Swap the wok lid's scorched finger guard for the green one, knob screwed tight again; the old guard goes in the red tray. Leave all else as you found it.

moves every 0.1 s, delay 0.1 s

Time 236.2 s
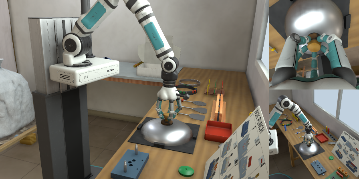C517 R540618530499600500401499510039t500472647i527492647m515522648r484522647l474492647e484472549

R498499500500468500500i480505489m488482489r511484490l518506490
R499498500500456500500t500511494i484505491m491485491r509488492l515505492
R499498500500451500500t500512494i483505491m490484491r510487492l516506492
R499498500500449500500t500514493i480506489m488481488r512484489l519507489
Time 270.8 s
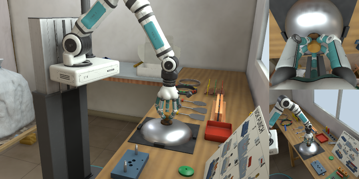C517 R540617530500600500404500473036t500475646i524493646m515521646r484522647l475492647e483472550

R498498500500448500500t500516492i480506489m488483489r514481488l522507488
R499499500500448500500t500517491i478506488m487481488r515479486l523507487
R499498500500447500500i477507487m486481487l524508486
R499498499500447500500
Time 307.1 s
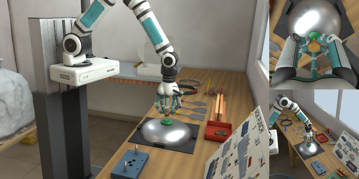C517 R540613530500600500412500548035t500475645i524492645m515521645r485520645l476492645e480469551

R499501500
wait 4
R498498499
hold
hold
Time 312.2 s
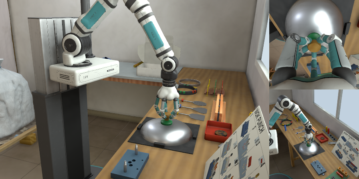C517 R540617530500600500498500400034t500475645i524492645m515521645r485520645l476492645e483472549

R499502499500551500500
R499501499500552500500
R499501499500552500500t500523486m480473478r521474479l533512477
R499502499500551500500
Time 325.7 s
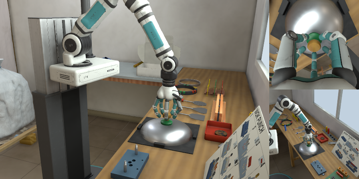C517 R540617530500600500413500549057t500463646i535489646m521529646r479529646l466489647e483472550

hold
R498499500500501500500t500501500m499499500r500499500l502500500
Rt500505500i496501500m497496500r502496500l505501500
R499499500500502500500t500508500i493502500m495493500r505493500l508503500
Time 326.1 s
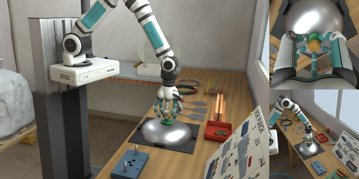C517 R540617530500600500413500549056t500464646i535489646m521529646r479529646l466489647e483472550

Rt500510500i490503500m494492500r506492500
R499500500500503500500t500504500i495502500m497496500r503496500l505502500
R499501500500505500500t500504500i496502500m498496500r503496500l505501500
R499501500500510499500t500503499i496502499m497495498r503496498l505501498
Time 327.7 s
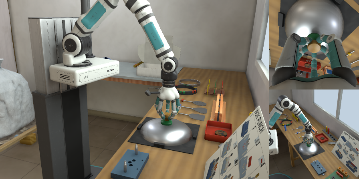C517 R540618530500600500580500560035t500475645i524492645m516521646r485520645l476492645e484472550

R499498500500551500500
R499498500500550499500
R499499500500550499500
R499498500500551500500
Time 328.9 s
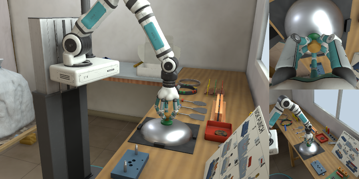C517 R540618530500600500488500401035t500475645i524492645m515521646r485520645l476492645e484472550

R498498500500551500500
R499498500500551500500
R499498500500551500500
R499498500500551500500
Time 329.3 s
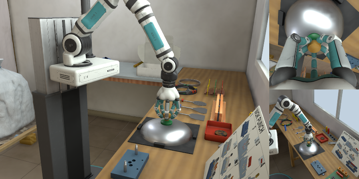C517 R540618530500600500421500438035t500475645i524492645m515521646r485520645l476492645e484472549

R499498500500551500500
R499498500500550500500
R499498500500537500500
R499498500500517500500
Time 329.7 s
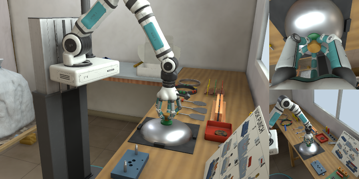C517 R540618530500600500400500508035t500475645i524492645m515521646r485520645l476492645e484472549

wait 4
Ri474509484m481476482r518478484l526510484
R499497500
hold
Rt500514493i482506490m486482488r513484490l518507490
Rt500513494m486483489r513485491l517507491
Ri483506491m487483489r512486491
Rt500506497i491503496m493492495r506493496l508503496
R498497500t500500499i499500500m500499500r500499500l501500500
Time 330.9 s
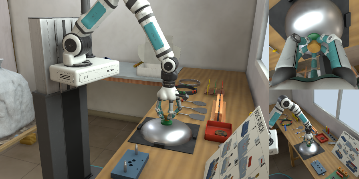C517 R540618530500600500401500516035t500475645i524492645m515521646r485521646l476492646e484472549

R498496500500499500500t500499500i501500500m501500500r500500499l500500499
Rr500500499l500500499
R499497500500497500500t500500499i500500499m500500499r500501499l500500499
R499498500500495499500t500499499i501500499m500501499l499500499
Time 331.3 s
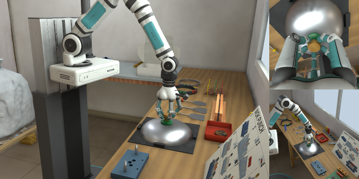C517 R540617530500600500401500515039t500472646i527491646m517522647r484522646l474491646e483472549

R499498500500482499500t500495499i505499499m503505499r497505500l495499500
R498499500500463500500t500492501i508497501m505507500r495507501l492498501
R498499500500452500500i507498501m504506501
R499499500500450500500
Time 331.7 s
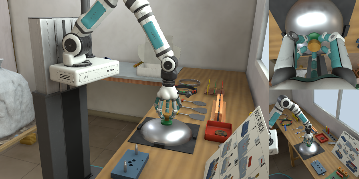C517 R540617530500600500403500475051t500467645i532490646m520527646r480527646l469490646e483472550

R499499499500449500500
R499499500500449500500
R499499500500449500500
R498499500500449500500
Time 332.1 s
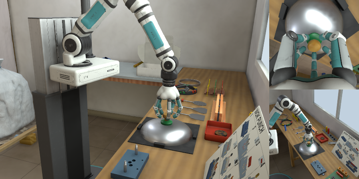C517 R540617530500600500449500414056t500464646i534489646m521529647r479529647l466489646e483472550

R498499499500449500500
R499499499500449500500
R499499500500450500500
R499499500500450500500
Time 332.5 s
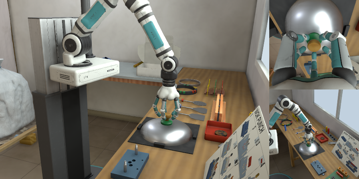C517 R540617530500600500524500403056t500464646i534489646m521529647r479529647l466489646e483472550

R499499500500449500500
R499499500500449500500
R499499500500449500500
R498499500500449500500
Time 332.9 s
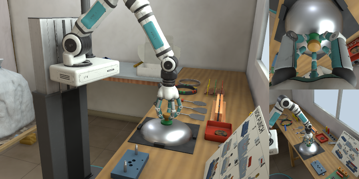C517 R540617530500600500586500448056t500464646i534489646m521529647r479529647l466489646e483472550

R498499500500449500500
R499499500500449500500
R499499499500449500500
R499499499500449500500
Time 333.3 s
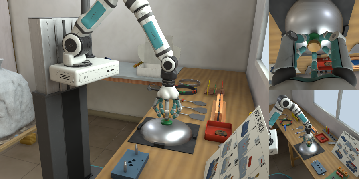C517 R540617530500600500597500524056t500464646i534489646m521529647r479529647l466489646e483472550

R499499500500449500500
R499499500500449500500
R499499500500449500500
R498499500500450500500
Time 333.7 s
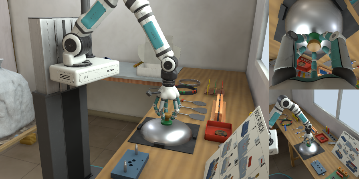C517 R540617530500600500552500586056t500464646i534489646m521529647r479529647l466489646e483472550

R498499500500450500500
R499499500500449500500
R499499500500449500500
R499499500500449500500
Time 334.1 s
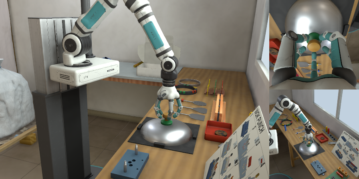C517 R540617530500600500477500597056t500464646i534489646m521529647r479529647l466489646e483472550

R499499499500449499500
R499499499500449499500
R498499500500463500500
R498499500500484500500
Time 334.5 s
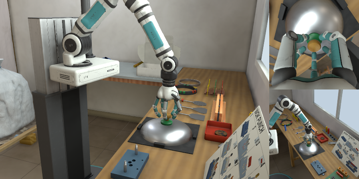C517 R540617530500600500416500555056t500464646i534489646m521529647r479529647l466489646e483472550

R499499500
R499499500500500500500
Rm500499500
Rt500503500i497501500m498497500r502497500l503501500
R499499500500501500500t500506500i494502500m496494500r504494500l506502500
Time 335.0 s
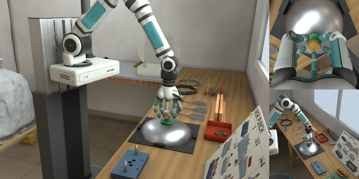C517 R540617530500600500413500548056t500464646i534489646m521529647r479529647l466489646e483472550

R499499499500502500500t500509500i491503500m494492500r506492500l510503500
Rt500504500i494502500m497496500r503496500l504501500
R498499500500502499500t500504500i496501500m497496500r503496500l505501500
R498500500500504499500t500499500i500499500m499499499r501499499l501500499
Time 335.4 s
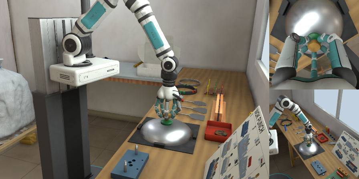C517 R540617530500600500414500550041t500472646i527492646m517523647r483523647l473491647e483472550

R499501500500508500500t500510496i486504494m490487493r510487493l515505493
R499501500500514500500t500520490i473509485m483477484r517477484l527509484
R499500500500526500500t500525486i468511479m479472478r520472479l533510479
R499500500500540500500r518473479l531509479
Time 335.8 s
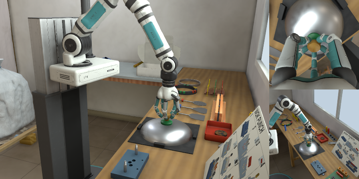C517 R540617530500600500424500565035t500474646i524491646m515521646r486521645l476493645e483472550

R499500500500548500500t500521488i471511481m481475480r517475481l529508481
R499500500500551500500i472510482m482475481r516476482l528508482
R499499500500551500500t500520489m482476482r516476483l528508483
R498499500500551499500
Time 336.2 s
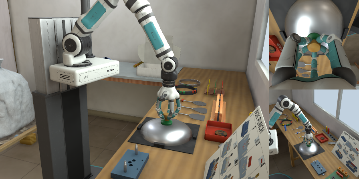C517 R540617530500600500487500599035t500474645i524491645m515520646r486520645l476493645e484472550

R498500500500551499500i473511482
R498499500500551500500l528507483
R499499500500551500500
R499499500500551500500
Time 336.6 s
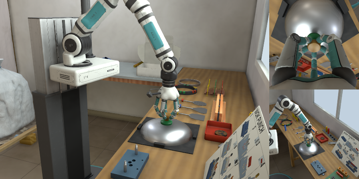C517 R540617530500600500560500580035t500474645i524491645m515521646r485520645l476492645e484472550

R499499500500551500500
R499499500500550500500
R499499500500550500500
R499499500500551500500
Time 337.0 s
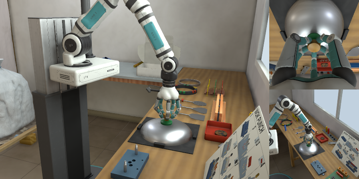C517 R540618530500600500599500515035t500474645i524491645m515521646r485520645l476492645e484472550

R499499500500551500500
R499499500500551500500
R499499500500551500500
R499499500500551500500
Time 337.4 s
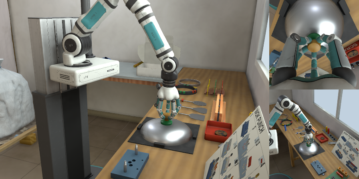C517 R540618530499600500586501449035t500474645i524492645m515521646r485520645l476492645e484472550

R499499500500551500500i473510483m484475482r516477483
R499499500500551500500
R499499500499551500500
R499499500499551500500
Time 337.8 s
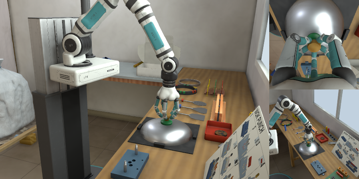C517 R540618530499600500515500401035t500474645i524491645m515520646r485520645l476492645e484472549

R499499500500551499500
R499499499500551499500
R499499499500551500500
R499499499500551500500
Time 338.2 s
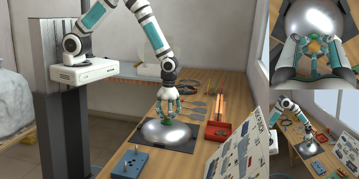C517 R540618530500600500441500419035t500474645i524491645m515520646r485520645l476492645e484472549

R499499500500551500500
R499499500500551500500
R499499500500550500500
R499499500500544500500
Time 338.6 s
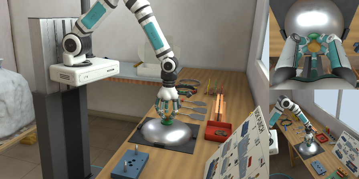C517 R540618530500600500401500484035t500474645i524491645m515520646r485520645l476492645e484472549

R499499499500525500500
R499499499500508500500
hold
hold
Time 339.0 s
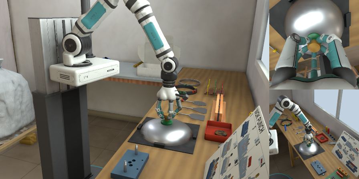C517 R540618530500600500401500516035t500474645i524491645m515520646r485520645l476492645e484472549

R498498500500499500500t500514493i481508490m488483490r511484490l520504490
Rt500503498i495502498m497496498r503496498l505501498
R499497500500499500500t500499500i501500500m501500500r500501500l500501500
Rl499500500
R499498500500497500500m500500499r500501500
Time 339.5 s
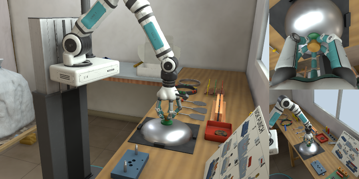C517 R540617530500600500401500515037t500473646i526491646m516521646r484521646l475492646e484472549

R498498500500491500500t500500499i500500499m500500499l500500499
R498498500500474500500t500497499i503499499m502502499r498502499l497499499
R499498500500458500500t500492500i507497500m505507500r495507500l492498500
R499499500500451500500t500490501i508497501l491497501
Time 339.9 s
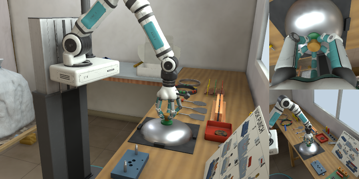C517 R540617530500600500400500495040t500471645i527491645m517522646r484522646l473491646e483472550

R499499499501449500500t500494501i505499501m503505501l494498501
R499500499501449500500t500499501
R499499500500449499500
R499499500500449499500
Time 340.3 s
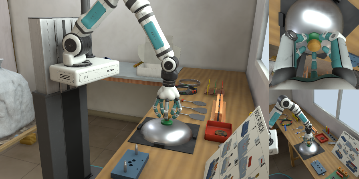C517 R540617530499600500431500427056t500463646i534489646m521529646r479529646l466489646e484472549

R498499500500449500500
R498499500500449500500
R499499500500449500500
R499499499500449500500
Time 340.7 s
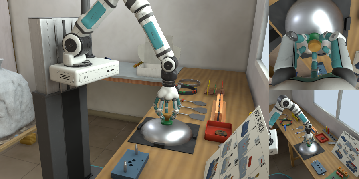C517 R540617530500600500503500400056t500464647i534489646m521529646r479529646l466489646e483472550

R499499499500449500500
R499499500500449500500
R498499500500449500500
R498499500500450500500
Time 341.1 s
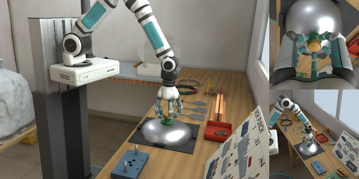C517 R540617530500600500573500431056t500464647i534489646m521529646r479529646l466489646e483472550

R499499500500450500500
R499499500500449500500
R499499500500449500500
R499499500500449500500
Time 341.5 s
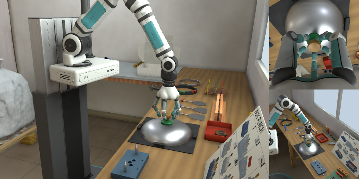C517 R540617530500600500600500502056t500464647i534489646m521529646r479529646l466489646e483472550

R499499500500449500500
R499499499500449500500
R499499499500449500500
R498499500500449500500
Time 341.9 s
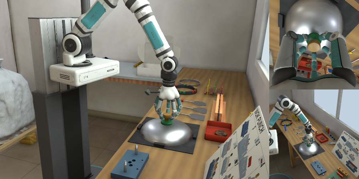C517 R540617530500600500569500572056t500464647i534489646m521529646r479529646l466489646e483472550

R498499500500449500500
R499499500500450500500
R499499500500450500500
R499499500500449500500
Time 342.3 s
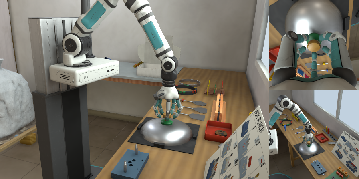C517 R540617530500600500498500600056t500464647i534489646m521529646r479529646l466489646e483472550

R499499500500449500500
R498499500500449499500
R498499500500453499500
R499499499500471500500
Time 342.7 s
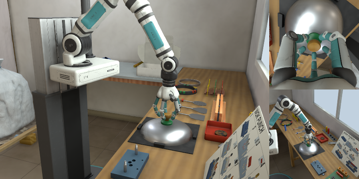C517 R540617530500600500428500570056t500464647i534489646m521529646r479529646l466489646e483472550

R499499499500490500500
hold
hold
R499499500
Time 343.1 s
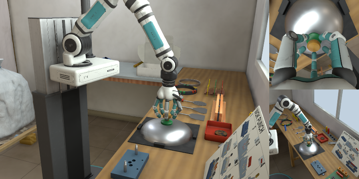C517 R540617530500600500413500549056t500464647i534489646m521529646r479529646l466489646e483472550

hold
R499500500
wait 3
Rt500504500i498501500m498498500r501498500l503501500
R499499500500501500500t500507500i494502500m496495500r504495500l506502500
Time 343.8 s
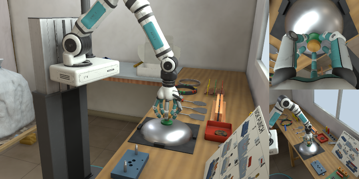C517 R540617530500600500413500549056t500464647i534489646m521529646r479529646l466489646e483472550

Rt500510500i491503500m494492500r505493500l509503500
R499499500500501500500t500505500i489503500m494491500r507491500l510503500
R499499500500502500500t500505500i496501500m497496500r503497500l504501500
R498499500500502500500t500500499m500499500r503496500l505501500
